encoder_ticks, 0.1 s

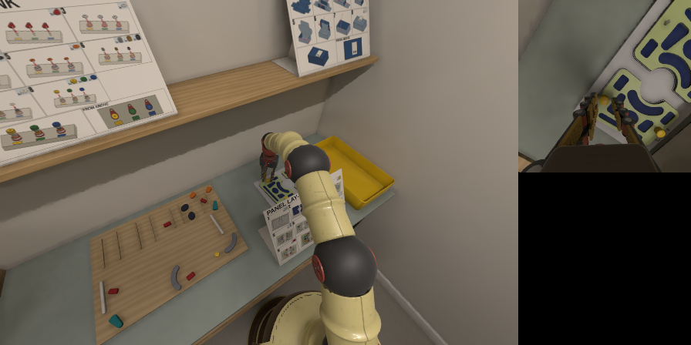R joints -23 45 23 59 1 53 28, 717 288 52, 0 1 -100, -10 -100 -1, 29. Torso joints 257. Base. Camera 57 211 904, 62 12 -77, 19 -98 0
1792,2562,2311,2717,2054,2647,2365,29,257,0,0,2048

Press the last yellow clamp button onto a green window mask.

1788,2540,2311,2730,2054,2656,2369,29,258,0,0,2048
